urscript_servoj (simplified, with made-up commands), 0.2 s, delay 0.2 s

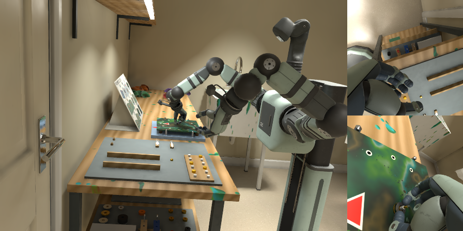R joints 126 7 -1 84 57 -50 82, 464 -405 48, 1 -1 -100, -65 -76 0, 6, tips 14 25 90, 15 51 92, 6 38 52, -8 36 47. L joints 146 72 68 93 85 -38 66, 473 335 267, 56 -79 -24, 14 -19 97, 25, tips 12 -21 105, 18 -58 106, 4 -58 106, -10 -58 102. Torso joints 622. Base. Camera 622 1201 500, -8 -97 -24, -99 5 9
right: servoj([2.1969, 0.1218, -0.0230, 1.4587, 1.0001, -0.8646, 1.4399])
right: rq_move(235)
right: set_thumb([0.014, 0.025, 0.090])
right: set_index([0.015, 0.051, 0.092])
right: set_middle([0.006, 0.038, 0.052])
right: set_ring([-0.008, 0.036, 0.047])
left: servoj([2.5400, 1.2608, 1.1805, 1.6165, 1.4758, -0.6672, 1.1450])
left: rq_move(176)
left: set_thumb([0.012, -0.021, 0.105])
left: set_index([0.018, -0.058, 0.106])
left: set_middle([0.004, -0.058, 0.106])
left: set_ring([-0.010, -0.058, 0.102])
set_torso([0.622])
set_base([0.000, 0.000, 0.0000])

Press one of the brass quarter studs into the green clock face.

right: servoj([1.9516, 0.1030, -0.2238, 1.0074, 1.1424, -1.4936, 1.6154])
right: rq_move(255)
right: set_thumb([0.015, 0.032, 0.087])
right: set_index([0.017, 0.043, 0.088])
right: set_middle([0.006, 0.038, 0.053])
right: set_ring([-0.008, 0.035, 0.048])
left: servoj([2.5408, 1.2623, 1.1805, 1.6170, 1.4769, -0.6676, 1.1437])
left: set_thumb([0.012, -0.020, 0.105])
set_base([0.000, 0.000, -0.0001])
